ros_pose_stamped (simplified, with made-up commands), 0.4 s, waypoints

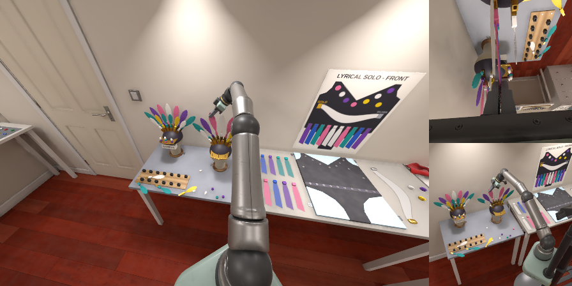R 725 -230 435, 38 51 -77, -80 59 0, 2. Base. Head -27 40. Camera 8 111 875, 68 -35 -64, -45 -89 0
pose: {position: {x: 0.7248, y: -0.2303, z: 0.4347}, orientation: {x: -0.425, y: 0.841, z: 0.150, w: 0.300}}
gripper: {position: 0.0017}
base: {forward: 0.0000, left: 0.0000, turn_left: 0.000}
head: {pan: -0.472, tilt: 0.697}

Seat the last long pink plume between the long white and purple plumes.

pose: {position: {x: 0.7247, y: -0.2307, z: 0.4312}, orientation: {x: -0.425, y: 0.841, z: 0.150, w: 0.299}}
gripper: {position: 0.0000}
